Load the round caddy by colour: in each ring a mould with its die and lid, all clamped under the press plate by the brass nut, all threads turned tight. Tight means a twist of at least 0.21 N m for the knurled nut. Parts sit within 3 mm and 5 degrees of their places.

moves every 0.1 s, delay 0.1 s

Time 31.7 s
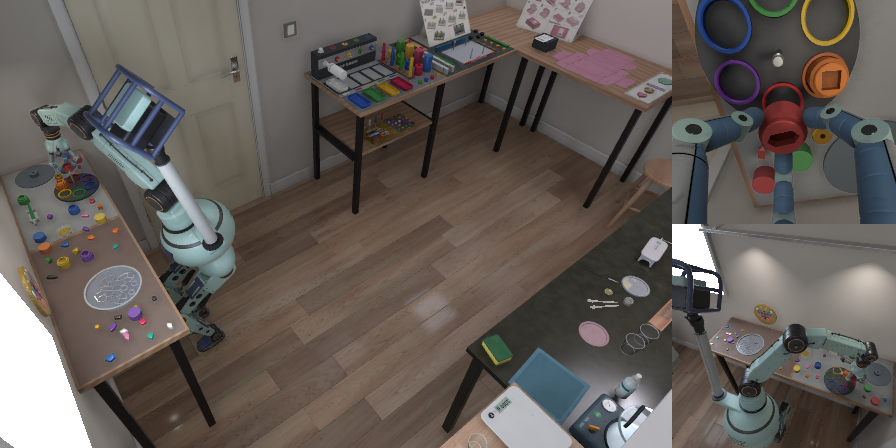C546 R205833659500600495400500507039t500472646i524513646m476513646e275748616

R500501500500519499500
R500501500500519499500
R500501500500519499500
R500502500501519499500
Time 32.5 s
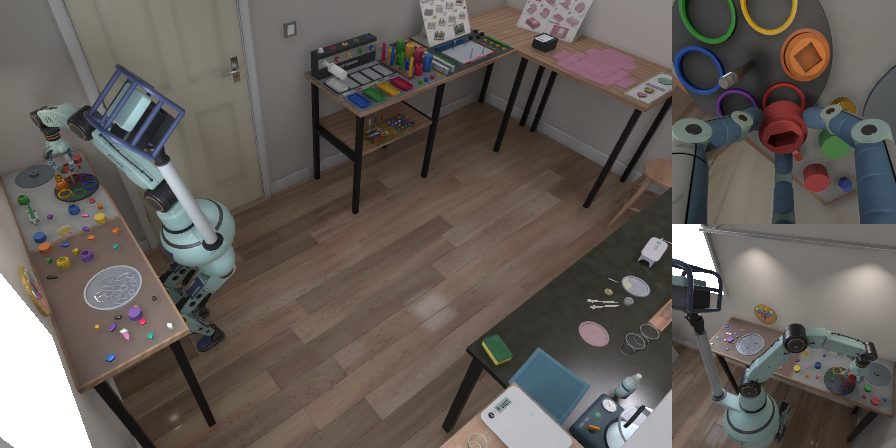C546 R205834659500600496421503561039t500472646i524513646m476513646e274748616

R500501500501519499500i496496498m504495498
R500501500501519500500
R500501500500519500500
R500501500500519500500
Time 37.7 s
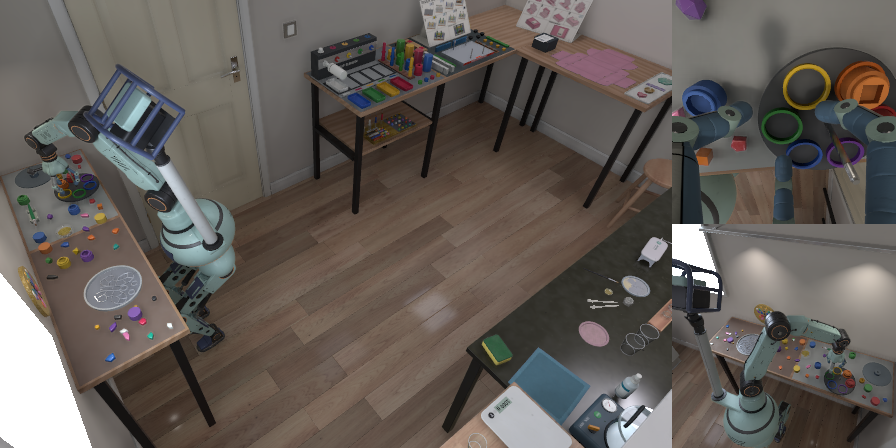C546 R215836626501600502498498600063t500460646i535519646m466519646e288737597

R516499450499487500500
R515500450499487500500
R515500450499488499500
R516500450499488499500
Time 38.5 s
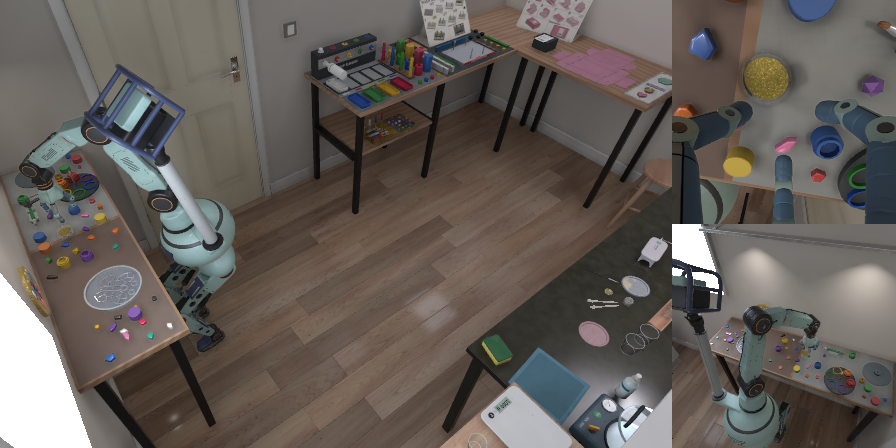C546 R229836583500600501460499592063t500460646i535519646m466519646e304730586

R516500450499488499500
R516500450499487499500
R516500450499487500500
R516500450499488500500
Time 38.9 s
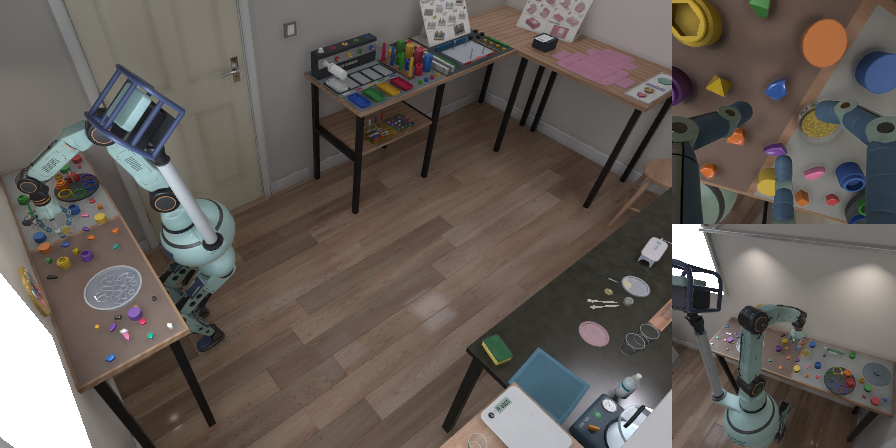C546 R236836561500600501444500583063t500460646i535519646m466519646e307730583

R515501451499489500500
R513506457499493499500
R510510466
R506513479
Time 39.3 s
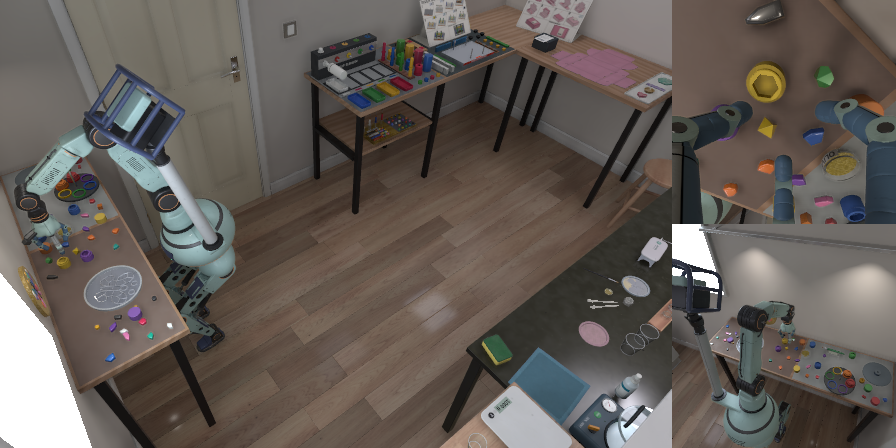C546 R243837540500600500432500573063t500460646i535519646m466519646e306731579

R503512489
R501509496
R500505499
R500502500
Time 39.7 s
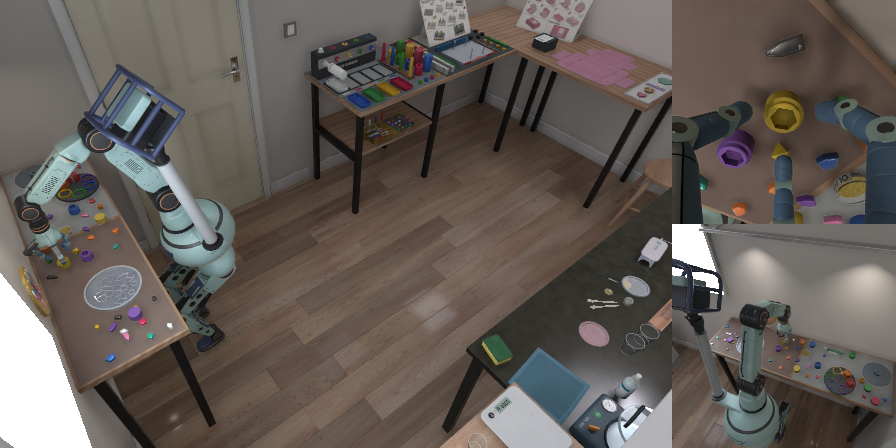C546 R244842534501600500432500573063t500460646i535519646m466519646e303732576

hold
hold
R500506500t500505500i496498500m504498500
R501513501
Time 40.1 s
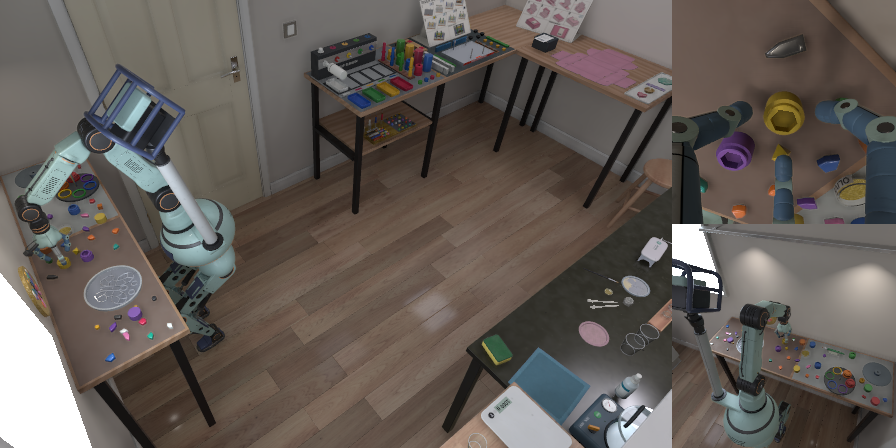C546 R244842534500600500432501573063t500460646i535519646m466519646e303732576

R501517501m504498500
R500516500t500504500i496498500m504498500
R500511500t500504500i496498500m504498500
R500505500t500504500m504498500
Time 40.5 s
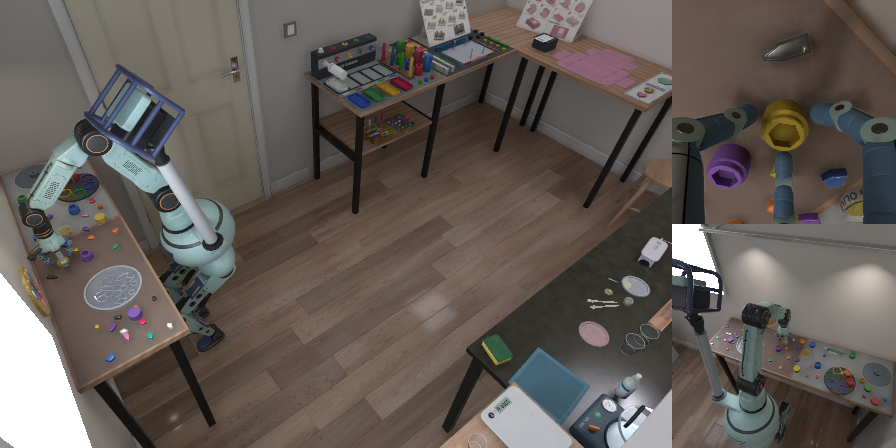C546 R244849534501600500432501573052t500467646i530517646m471517646e301734574

Rt500504500i496498500m504498500
R500500500t500504500m504498500
Rt500504500i497498500m504498500
Rt500504500i497498500m504498500
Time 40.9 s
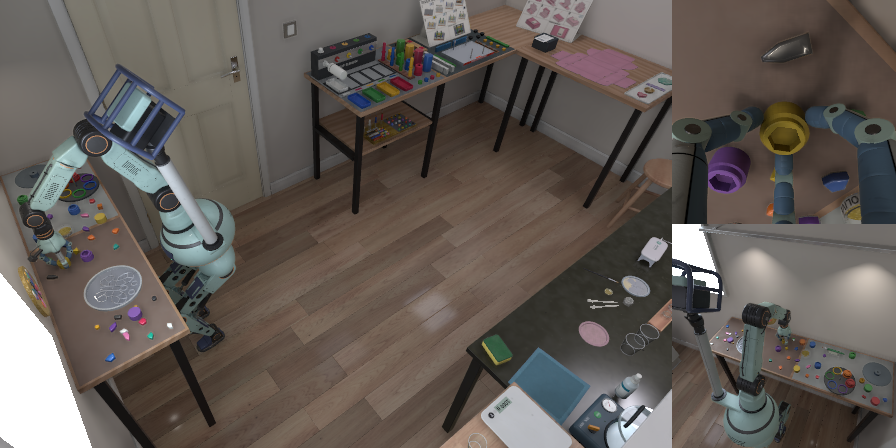C546 R245850534501600500432501573042t500472647i526515646m475514647e300734574

Rt500499500i496498500m499500500
Rt500503499i497498499m504498498
R500499500t500505498i495497498m507496497
R500492500t500506498i495497498
R499482502500499501500t500506498i494497498m507496498
R495474512500498501500
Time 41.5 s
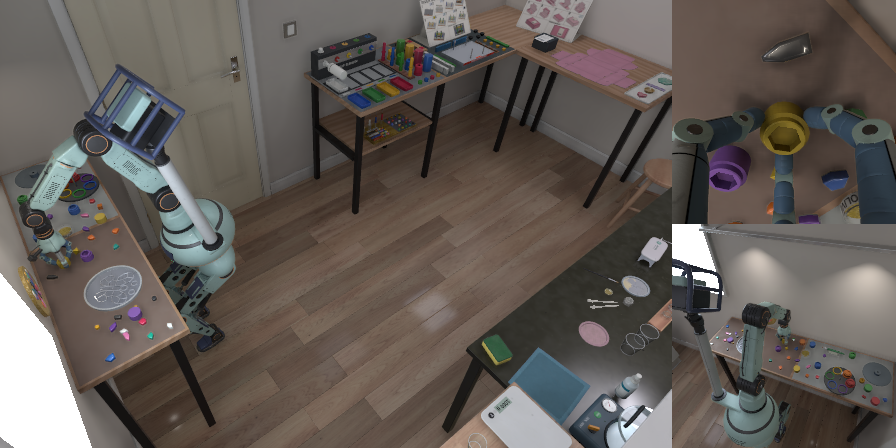C546 R245848534501600500432501573040t500472646i525514646m476514646e301734574

R491471523500498500500
R486477534500497499500
R483485543501497500500
R481493548501497500500
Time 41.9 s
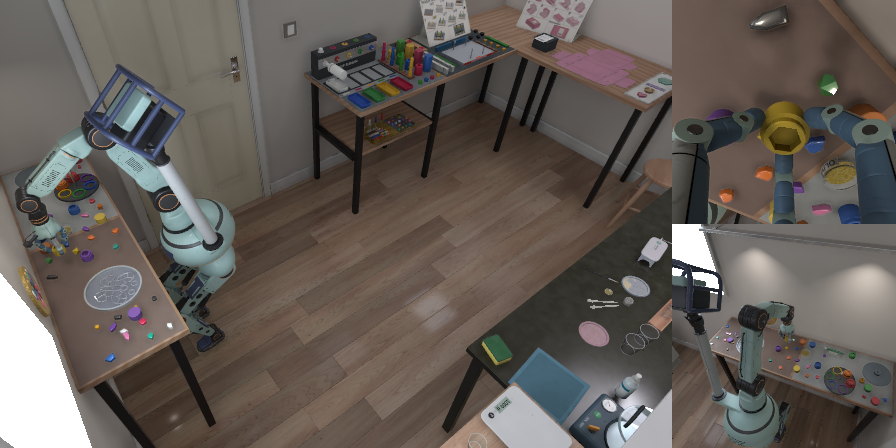C546 R241838543500600499429501571039t500473646i525514646m476514646e306731580

R481498549501497500500
R480500549500497500500
R480501549500496500500
R481501548501496500500
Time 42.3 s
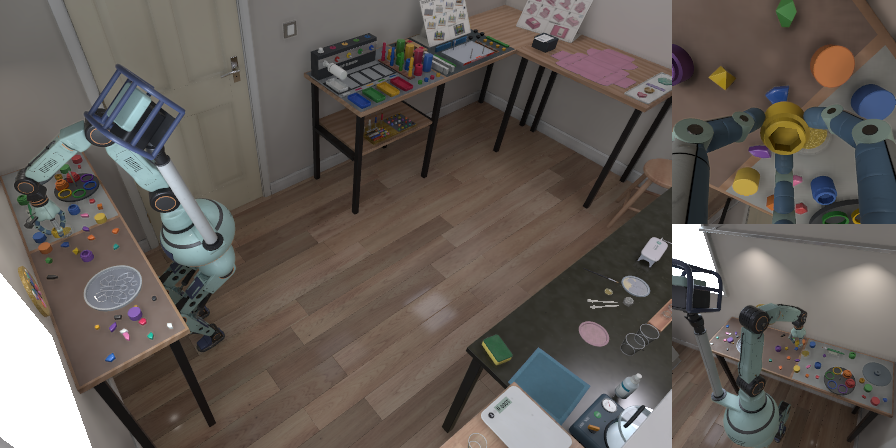C546 R233836564500600499426501567039t500473646i525514646m476514646e305730583

R481501549501497500500
R481500548501497501500
R481500548501497501500
R481500548501497500500
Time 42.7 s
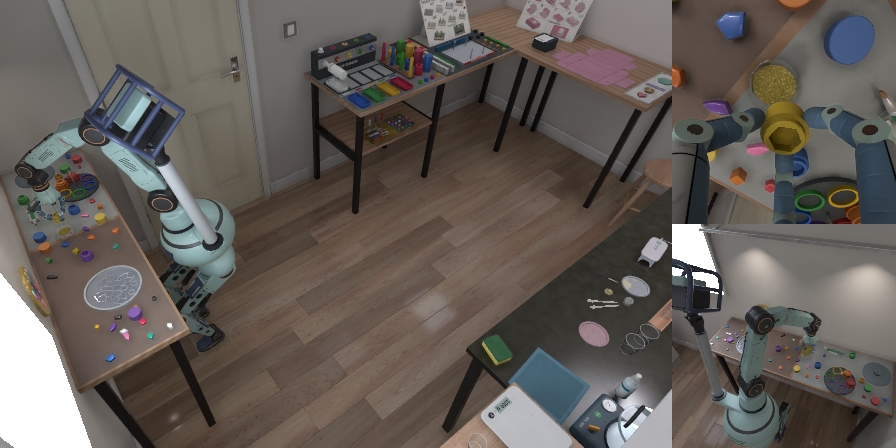C546 R224836585500600499423501563039t500473646i525514646m476514646e300732586

R481500548501497500500
R481500549501497500500
R481501549501496500500
R481501548501496501500
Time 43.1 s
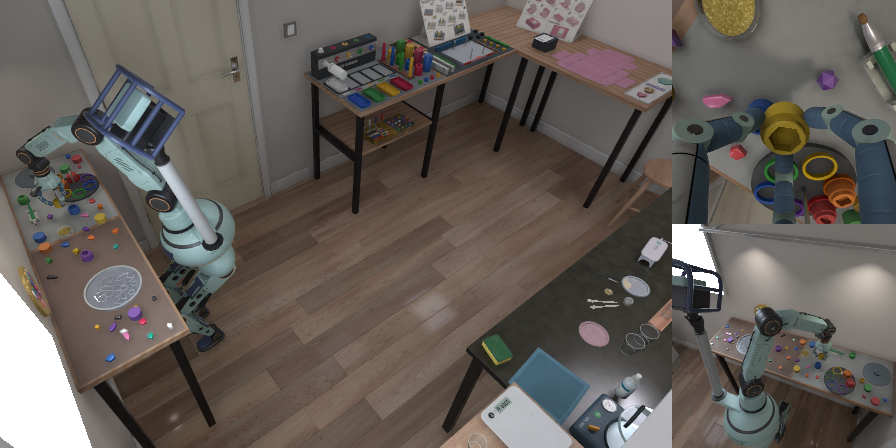C546 R216836606501600499420501560039t500473646i525514646m476514646e292735591

R481502547501497501500
R484506540501498500500
R487510532501498500500
R492512520
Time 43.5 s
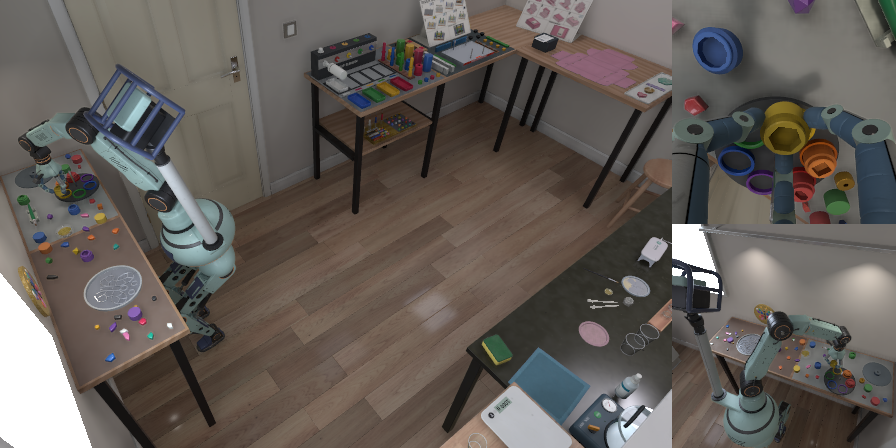C546 R208837626500600499417501556039t500473646i525514646m476514646e282740599

R496513510500499500500
R499509504
R499505501501499501500
hold
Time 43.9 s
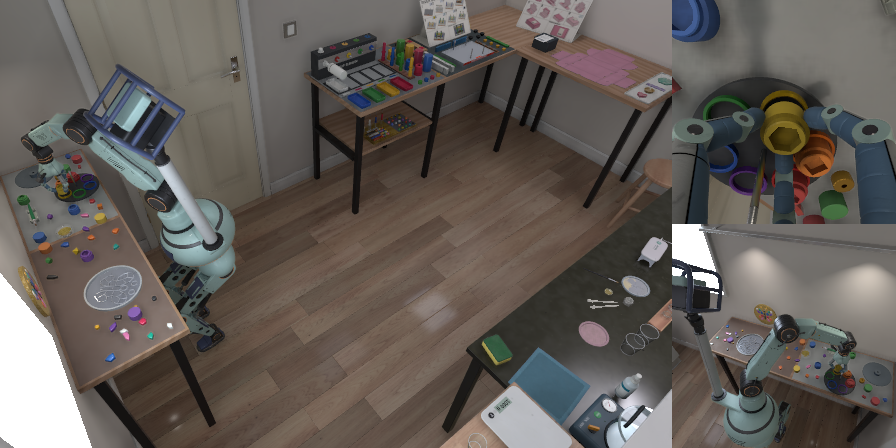C546 R206842632501600499416501554039t500473646i525514646m476514646e278743602

hold
hold
R501502500i494496498m506495498
R502504500
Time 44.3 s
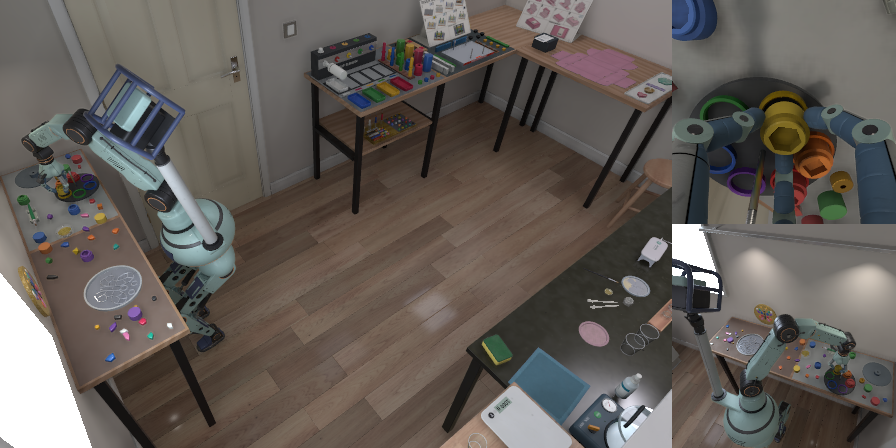C546 R206843632500600500416500553039t500473646i525514646m476514646e278743602

R501507500
R501508500
R500507500
R500504500
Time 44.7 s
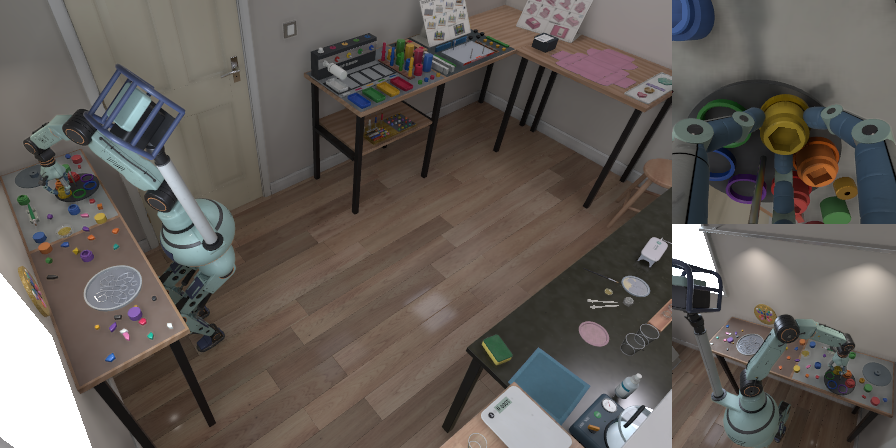C546 R206846632500600500416500554039t500473646i524514646m476513646e278743602

R500502500
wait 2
R500502500t500502499i497498499m503498499
Rt500499500i499500500m501500500
Rt500498500i502501500m498501500
R500501500t500496500i504502500m496502500
R500499500t500489500i509505500m490506500
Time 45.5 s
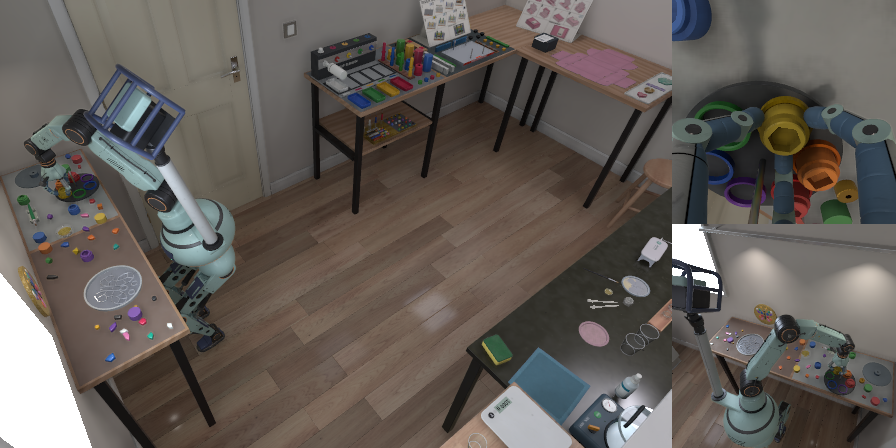C546 R206847632500600500416500554041t500471646i525514646m475514647e277743602

R500496500i509505500
R500490500i506504500
R501483499
R506476493
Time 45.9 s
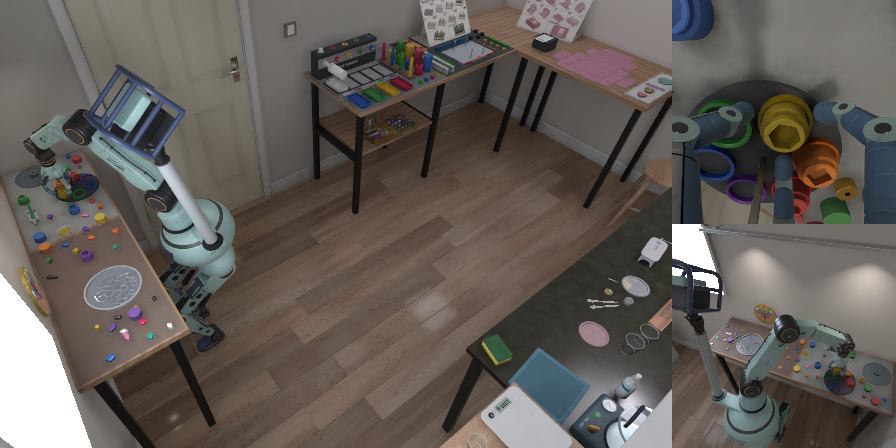C546 R206845632500600500416500553062t500461646i534519646m466519647e278743602

R511473486500502500500
R515479481500507500500
R516490479500513499500
R517498478499515499500
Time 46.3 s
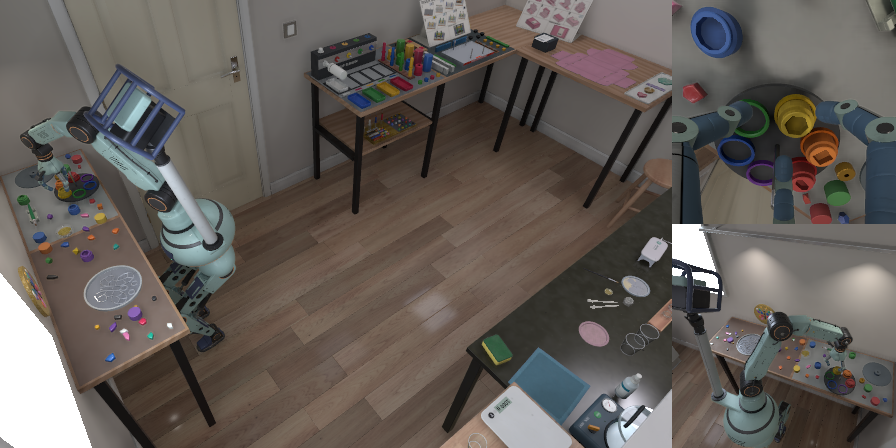C546 R210835627499600500418499557064t500460646i534520646m465520647e285738598

R517501478499516500500
R518503477500516500500
R519505476500514500500
R518510476500508500500
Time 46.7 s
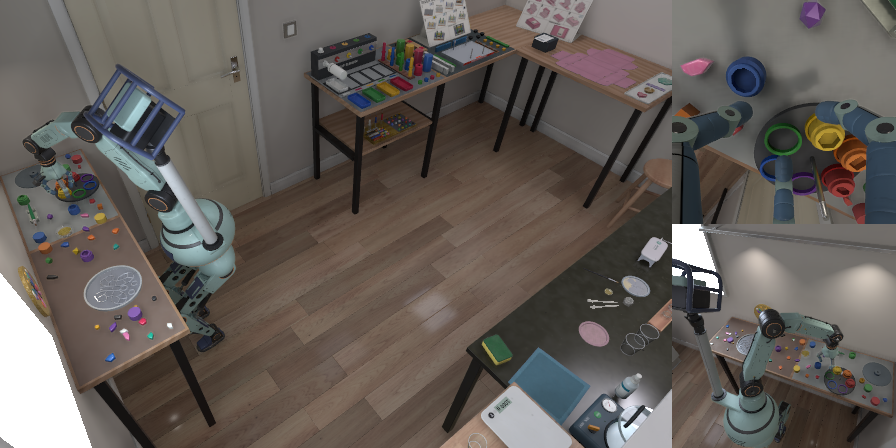C546 R218835617500600500434500575064t500460646i534520646m465520647e292734594

R517514479
R511515486
R506513493
R502509497
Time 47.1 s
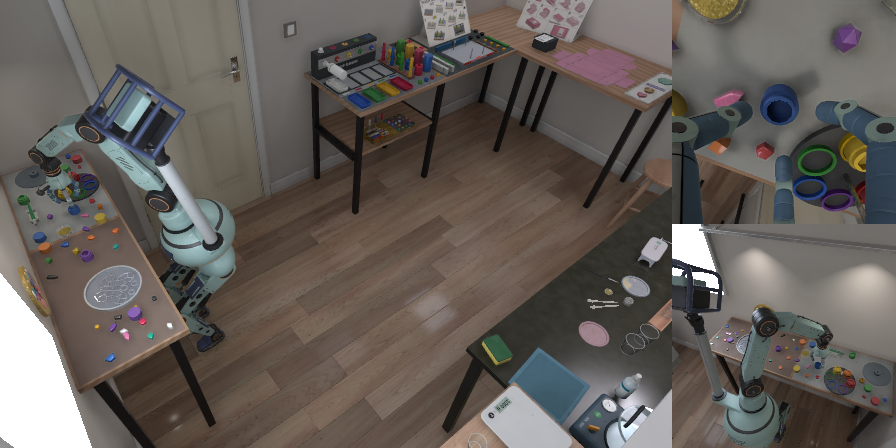C546 R225840608500600500439499580064t500460646i534520646m465520647e297732591

R501504499
R500501500
hold
hold
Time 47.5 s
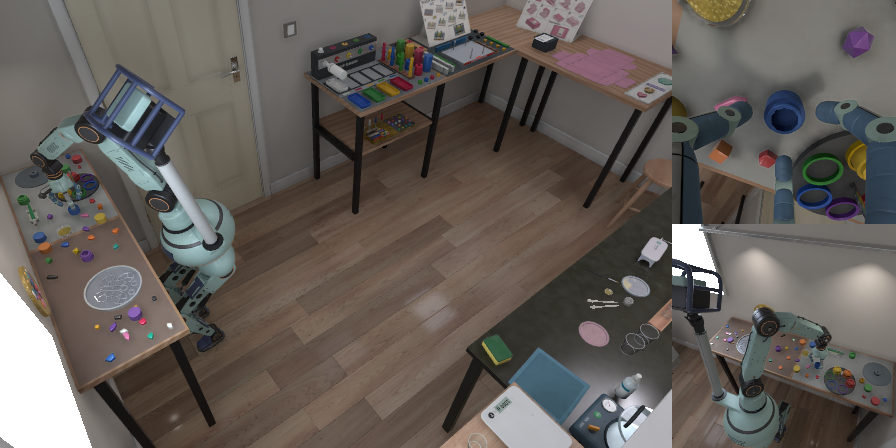C546 R225842608500600500439500580064t500460646i534520646m465520647e296733591

R499506500t500504500i496497500m504498500
R499513500
R499516499t500504500m504498500
R500516499t500504500i496498500m504497500
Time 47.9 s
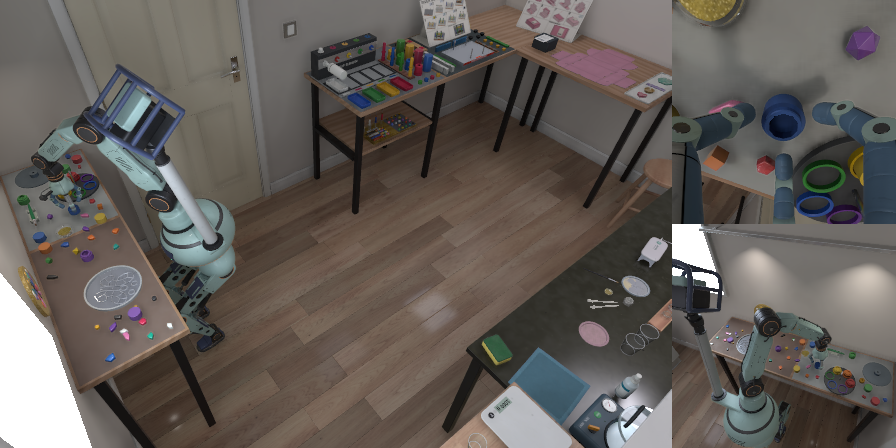C546 R225846608500600500439500579057t500464646i531518646m468518647e295733591

R501511500t500504500i496498500m504497500
R500505501t500504500i496498500m504498500
Rt500504500i496498500m505498500
R500500500t500504500i496498500m505498500
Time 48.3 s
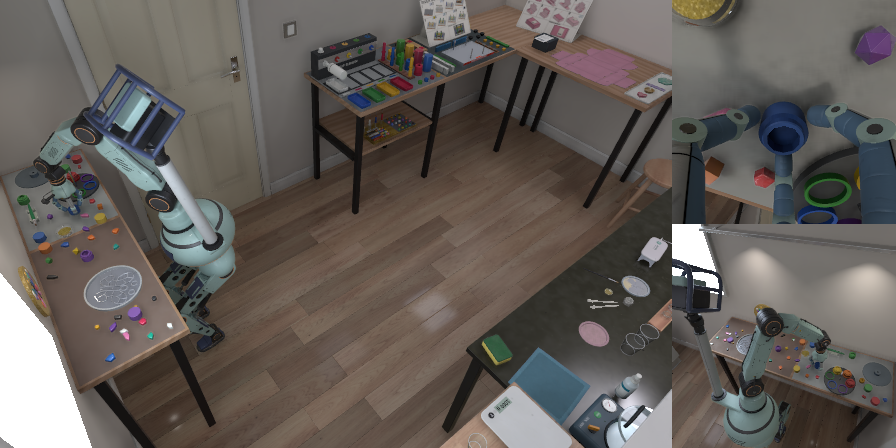C546 R225850608500600500439500579047t500468646i527516646m473516647e292735591

Rt500504500i496498500m504497500
Rt500504500i496498500m504497500
Rt500501500i498499500m502498499
Rt500504498i494497497m507496497
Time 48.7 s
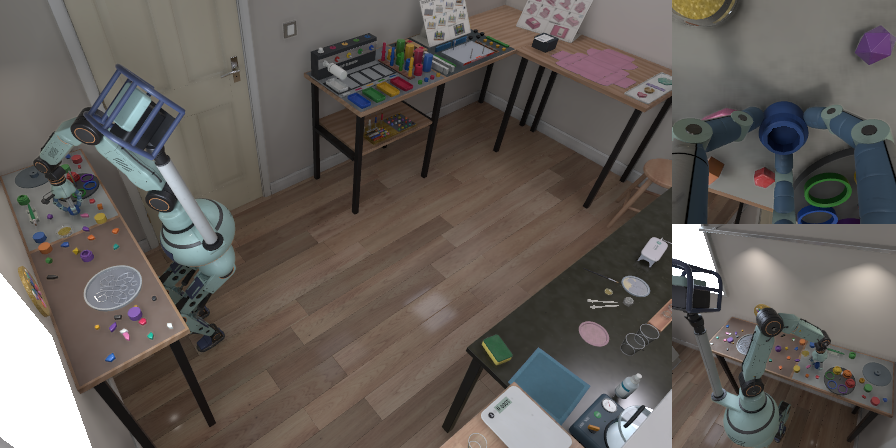C546 R225850608500600500439500580041t500471647i524514647m476514647e292735591

R500499500t500505498i493496497m508496497
R500492500500499500500m507496497
R500483503500498500500i495496498
R501477515500495500500
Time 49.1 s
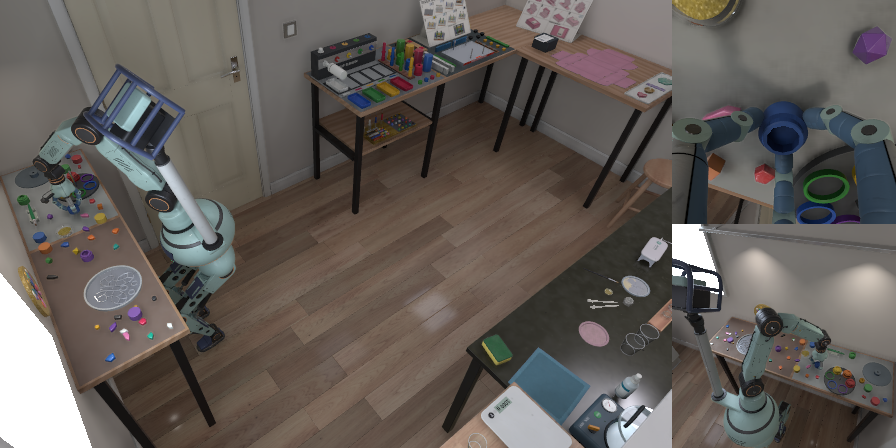C546 R225847608500600500439500579039t500472646i524514646m476514646e293734591

R503476528500491499500
R503481541500489499500i494497498m506497498
R504489548500489500500
R504494551500489500500
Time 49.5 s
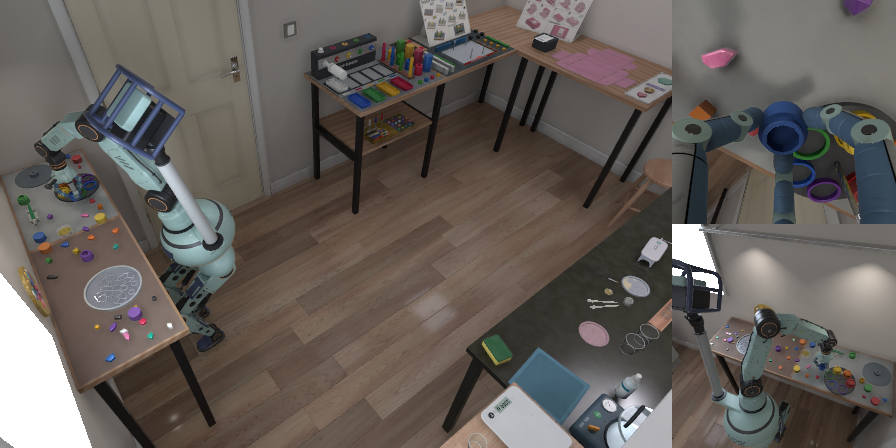C546 R226839621500600500429500570039t500472646i524513646m477514646e296733593

R504496550501489500500
R504502544501490500500
R503507536501492500500
R501510523501494500500
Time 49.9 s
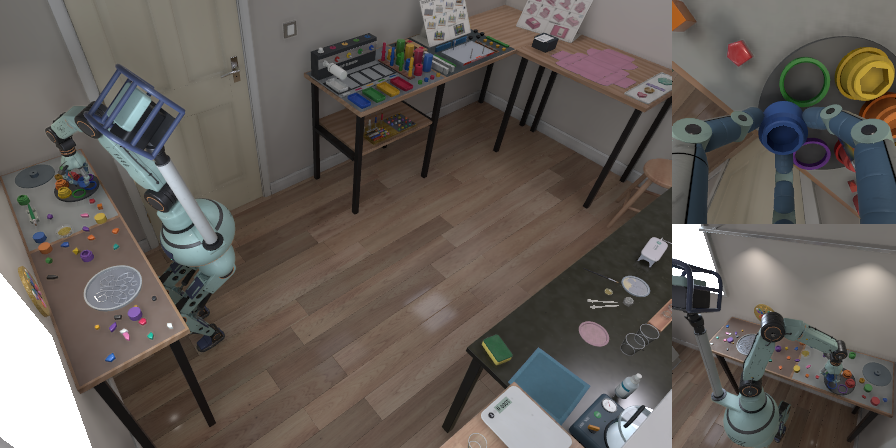C546 R228838642500600499419500558039t500472646i524513646m477514646e293734600

R501511511500496500500
R501509504500498500500
R500505502501499500500
R500502500
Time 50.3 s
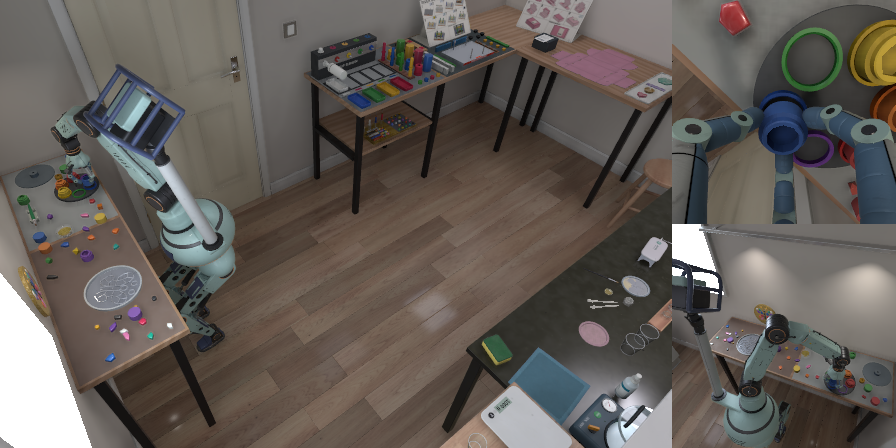C546 R228842647500600499416500554039t500472646i524513646m477514646e290736604

hold
hold
hold
R500502500
R500505501
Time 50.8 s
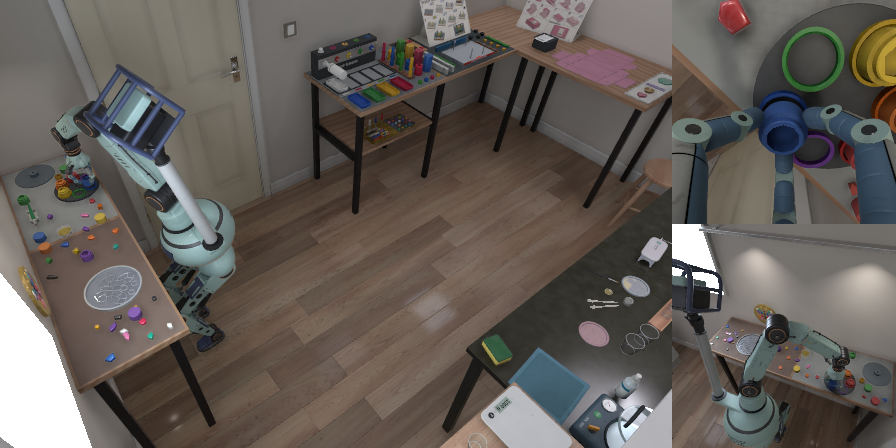C546 R228843646500600500416500554039t500472646i524513646m477514646e290736604

R500508501
R500509500
R500507500
R500504500
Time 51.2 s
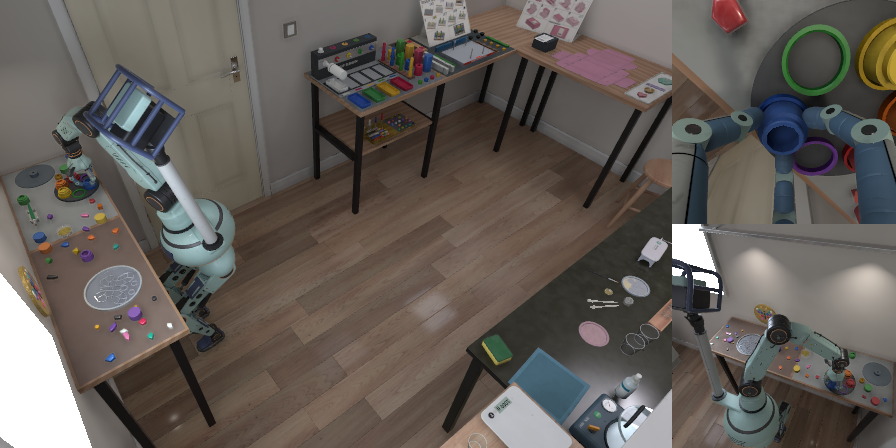C546 R228846647500600500416500554039t500472646i524513646m477514646e288736605

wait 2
R500502500t500504499i496498499m504497499
R500503500t500501500i498499500m501499500
R500502500t500499500i501501500m499501500
R500501500t500497500i503502500m497502500
R500500500t500495500i505502500m496503500
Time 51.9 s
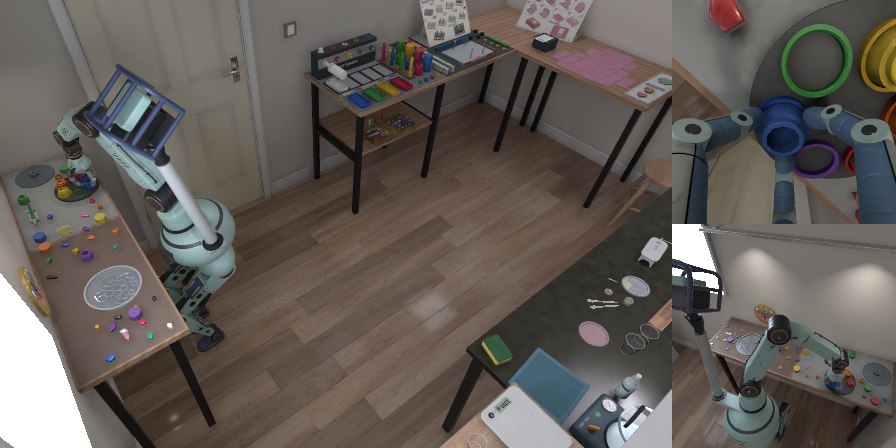C546 R228847647500600500416500554041t500471646i524514646m476514647e288737605

R500497500t500489500i510505500m490506500
R500489500t500492500i508505500m492505500
R501482497m494503500
R505478486
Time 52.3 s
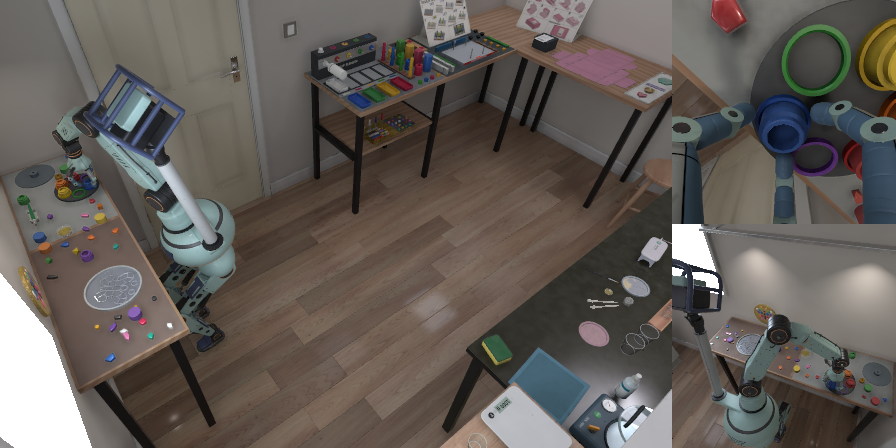C546 R228845647500600500416500554059t500461646i532518646m468519647e289736604

R509480472500499500500
R513488460500496499500
R515496454499492499500
R516501452499490500500
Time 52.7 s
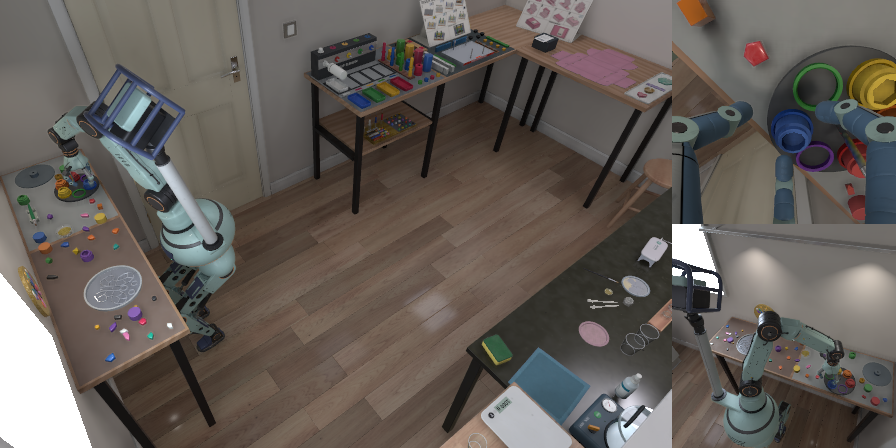C546 R232837636500600501414500551063t500461646i534520646m466520647e297732597

R517503451500490500500
R517503450500490500500
R516503451499490500500
R516503452499490500500
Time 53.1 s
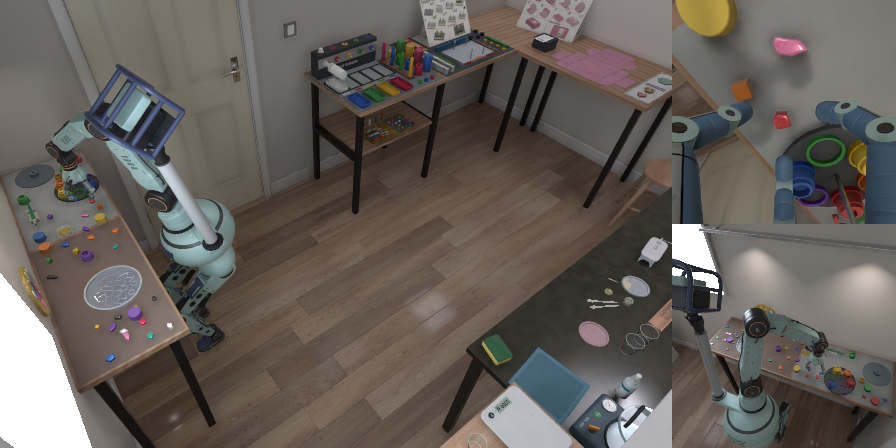C546 R239838614500600501407499538063t500461646i534520646m466520647e308729589

R516503452499490499500
R516503451499490499500
R516503450499490500500
R517503451499490500500
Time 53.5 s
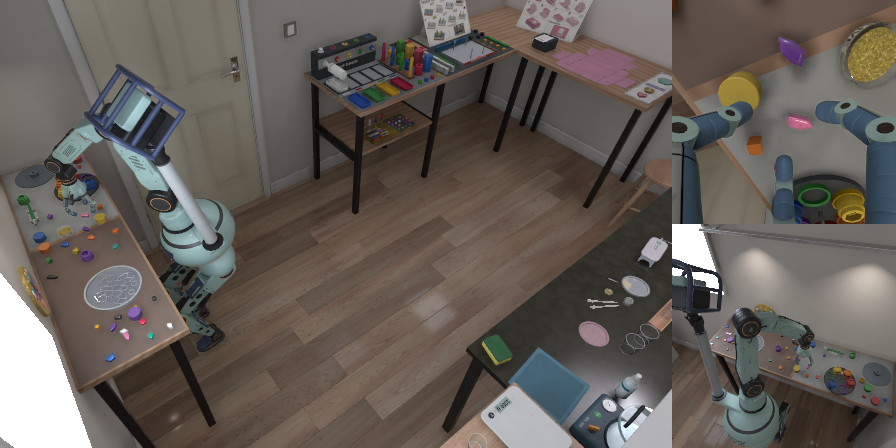C546 R246839593500600501403500524063t500461646i534520646m466520647e317727587

R517502451499490499500
R516502451499490499500
R516503450498490500500
R516504450498490500500
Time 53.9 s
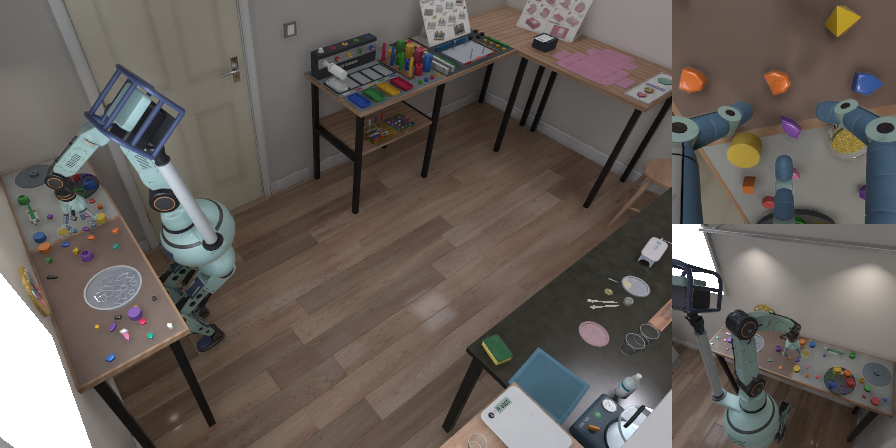C546 R254841572500600501400500508063t500461646i534520646m466520647e321726588

R516503451499491500500
R514503456499494499500
R512502463
R508502474
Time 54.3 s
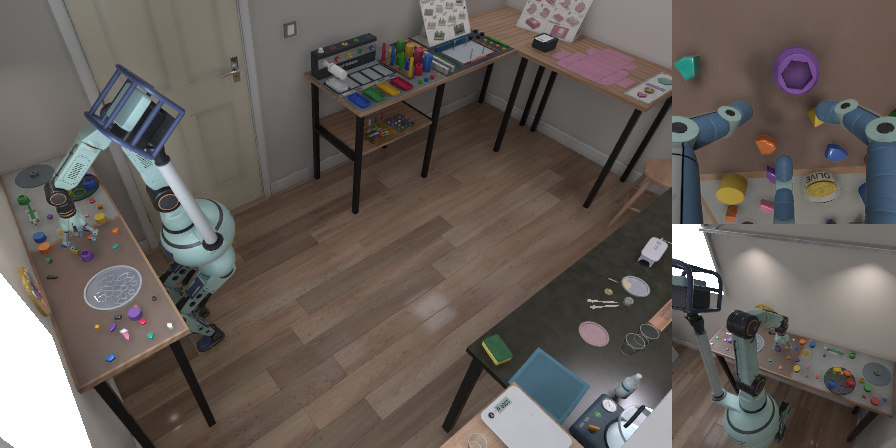C546 R261842552500600501400500496063t500461646i534520646m466520647e319726587

R506501482
R503500490
R501500495
hold
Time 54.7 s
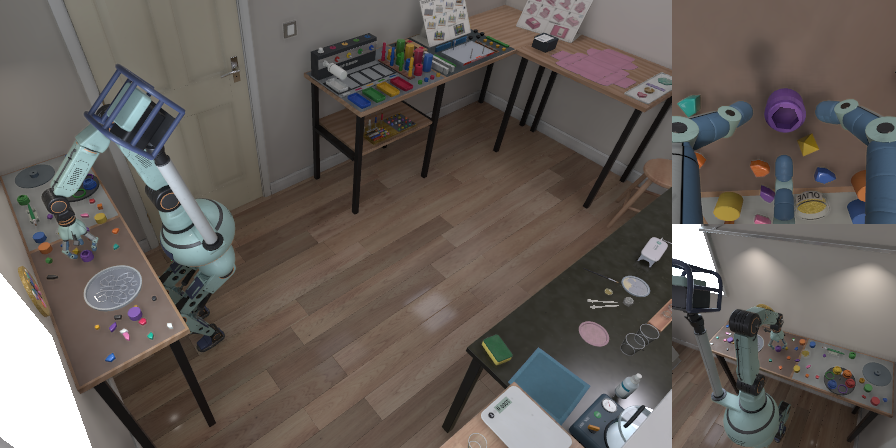C546 R263842543500600500400500496063t500461646i534520646m466520647e317727586

hold
hold
R500507500t500504500i496498500m504497500
R500513500
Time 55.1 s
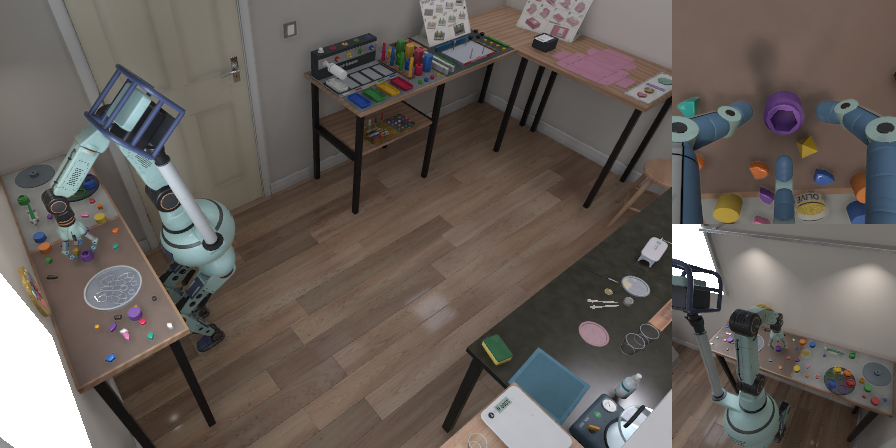C546 R263843543500600500400500496063t500461646i534520646m466520647e317727586

R500516500t500504500m504498500
R500516500t500504500i496498500m504498500
R500511500t500504500i496498500m504498500
R500505500t500504500i496498500m504498500
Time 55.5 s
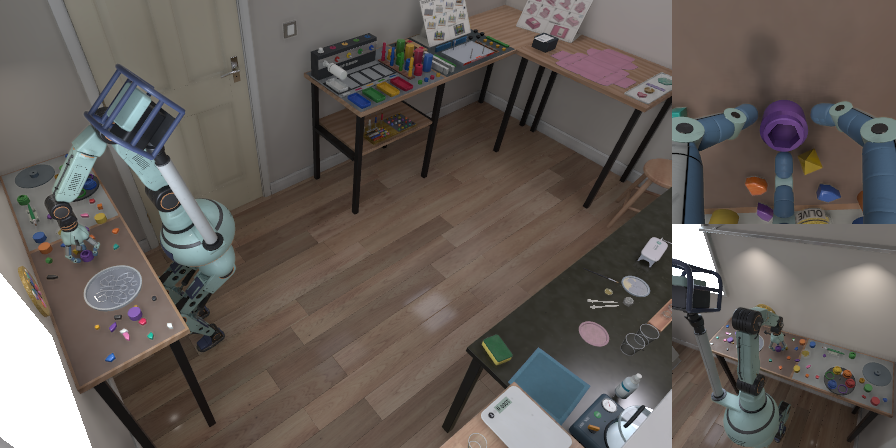C546 R263849543501600500400501496052t500466646i530517646m471517647e314728583

Rt500504500i496498500m504498500
Rt500504500i496498500m504498500
Rt500504500i496498500m504498500
Rt500504500i497498500m504497500
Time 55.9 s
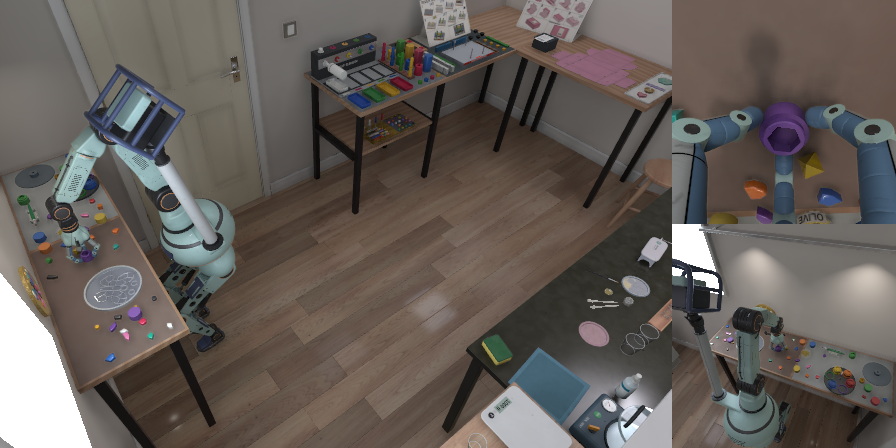C546 R263850543500600500400500496042t500471646i525515646m475514647e313728582

Rt500501500i499499500m501499500
Rt500503499i495497498m506497498
R500498500t500505498i493496497m507496497
R500491500t500506498i492495497m508495497
R499483503i493496498
R496477516
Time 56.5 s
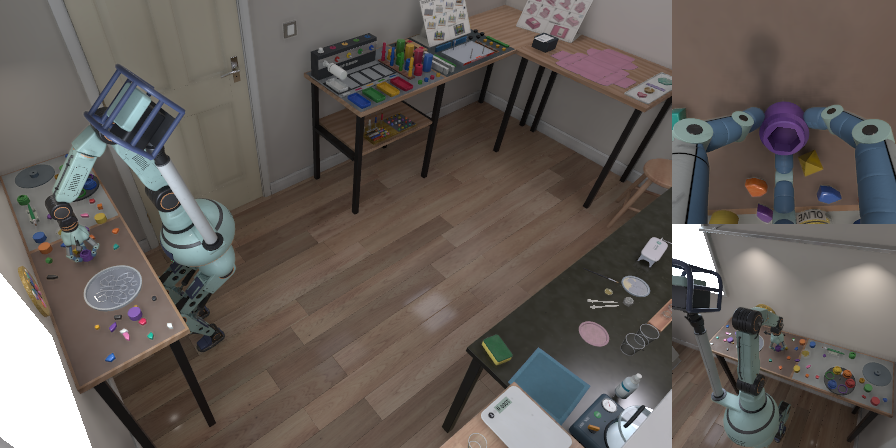C546 R263848543501600500400501496039t500472646i524514646m476514647e314728583

R493476530500501500500
R491483542500503500500
R489491550501505500500
R487495552501505500500
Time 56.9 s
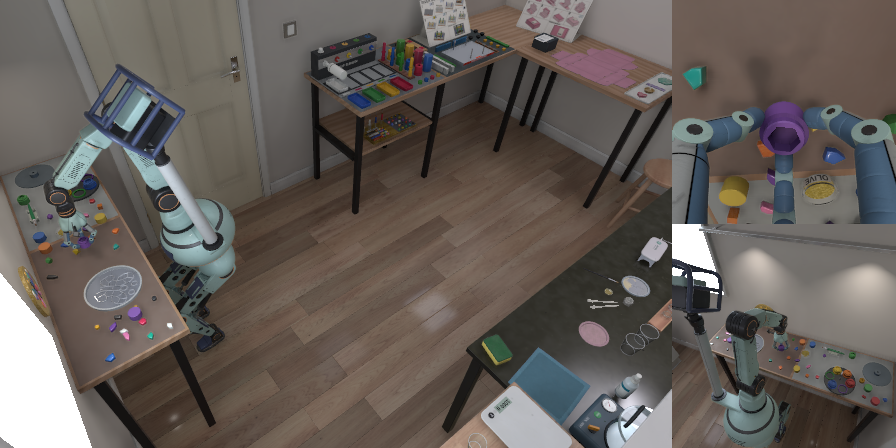C546 R261839554500600499400500498039t500472646i524514646m477514647e322726589

R487496553501505500500
R488497553501505500500
R488497553501505500500
R488498553502505500500
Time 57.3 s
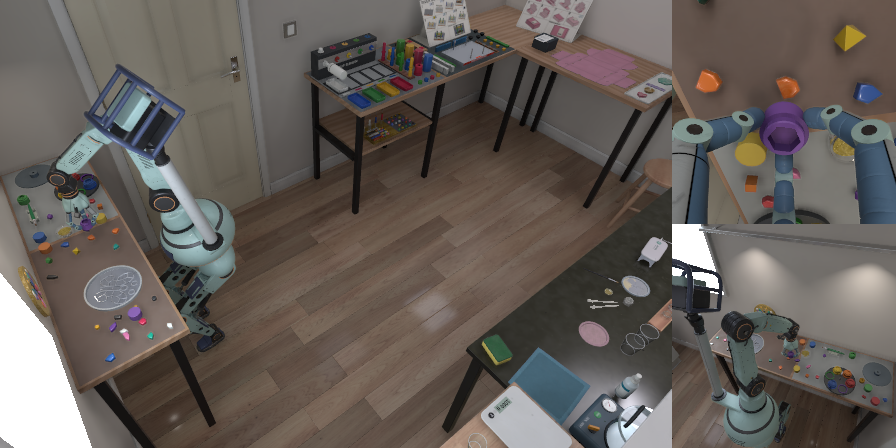C546 R256837577500600499400501505039t500472646i524514646m477514647e326726588

R487498554502505500500
R487497554501505500500
R488497553501505500500
R488498554501505500500
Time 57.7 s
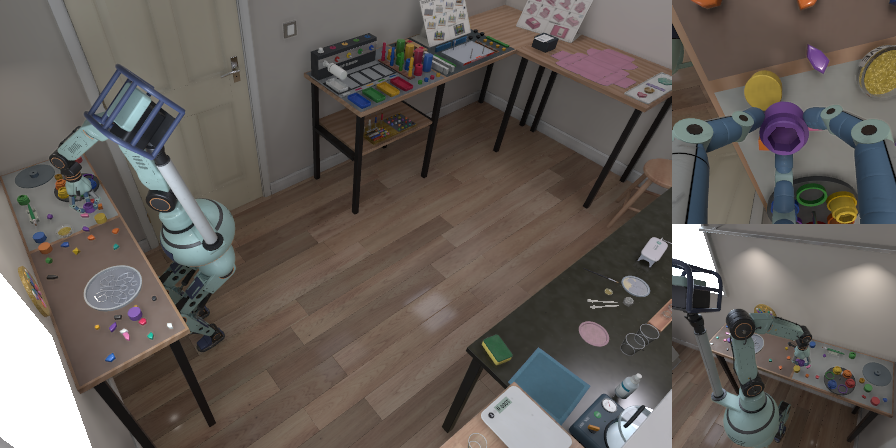C546 R250836600501600499401501513039t500472646i524514646m477513647e321726586

R487498554502505500500
R487498553502505500500
R488498553501505500500
R488497554501506500500
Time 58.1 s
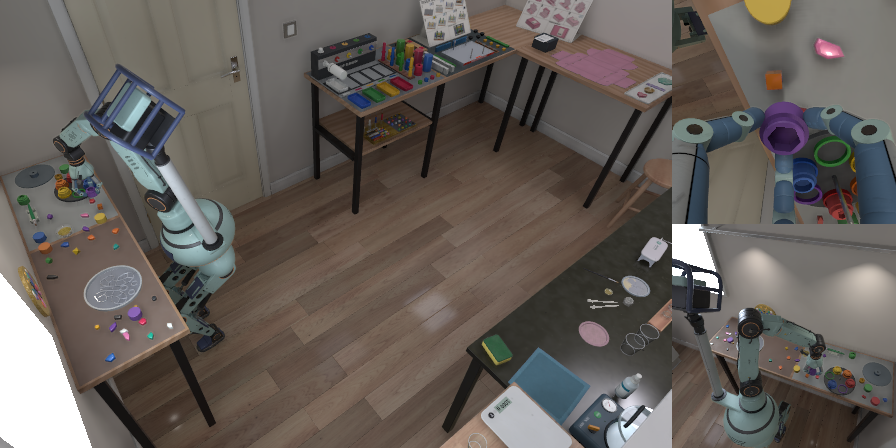C546 R245835622500600499402501520039t500472646i524514646m477513647e311728589

R487497553501506500500
R483498552501505500500
R477499549501505500500
R468499539501505500500
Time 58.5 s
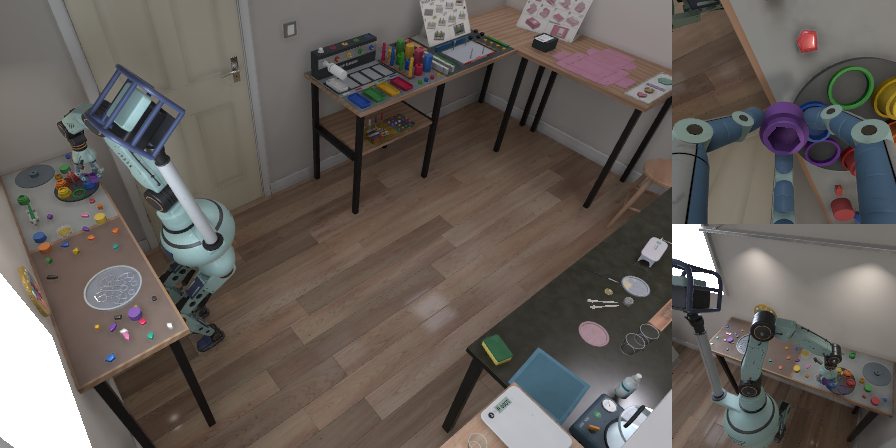C546 R239833645500600499404501528039t500472646i524514646m477513647e300731599

R461501529501505501500
R463511518
R472521509
R485521503
